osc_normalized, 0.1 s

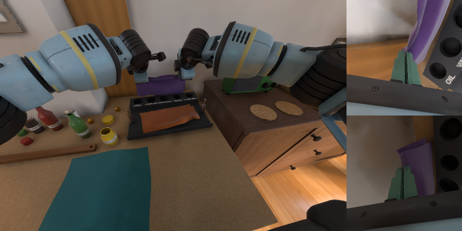R 772 -159 135, 71 0 -71, -71 0 -71, 2. L 773 18 136, 71 0 -71, -71 0 -71, 2. Base. Head -11 43. Camera 251 -17 368, 72 -15 -68, -20 -98 0

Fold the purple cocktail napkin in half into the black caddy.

[-0.010, -0.001, -0.004, 0.000, 0.000, 0.000, 0.89, -0.010, -0.001, -0.003, 0.000, 0.000, 0.000, 1.00, 0.000, 0.000, 0.000, 0.000, 0.000]
